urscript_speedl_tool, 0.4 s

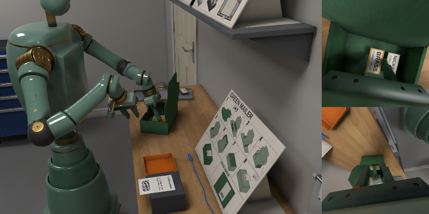R -151 577 1118, 28 86 43, -95 20 23, 33. L -40 691 1321, 33 94 -8, -25 0 -97, 39. Base. Camera 735, -2 44 90, 100 5 0

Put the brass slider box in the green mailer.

speedl(in_tool([0.000, 0.000, 0.000, 0.00, 0.00, 0.00]), a=5) # right
rq_move(179) # right
speedl(in_tool([-0.010, -0.001, 0.026, 0.00, 0.00, 0.02]), a=5) # left
rq_move(130) # left
set_base([0.000, 0.000, 0.000])
